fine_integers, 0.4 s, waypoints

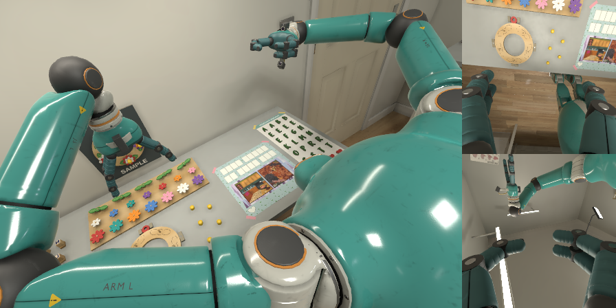R 413 -84 510, -40 91 14, -92 -39 -8, 36, tips 0 -27 129, 12 26 131, -12 26 131. L 385 338 371, 0 0 -100, 0 -100 0, 126, tips 0 75 145, 12 -74 147, -12 -74 147. Base. Camera -43 298 717, 66 -30 -69, -55 -82 -17
41333,-8393,50971,-13966,8337,15306,3590,0,-2701,12947,1152,2600,13064,-1152,2600,13064,38487,33799,37128,31381,3,6,12610,0,7514,14544,1152,-7404,14655,-1151,-7404,14655,0,0,0

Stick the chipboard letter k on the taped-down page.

39395,-10229,44233,-18387,10881,13296,3613,0,-2731,12945,1152,2626,13074,-1151,2626,13074,38497,33806,37072,31389,4,25,12610,0,7514,14544,1152,-7404,14655,-1152,-7404,14655,-3,-17,0
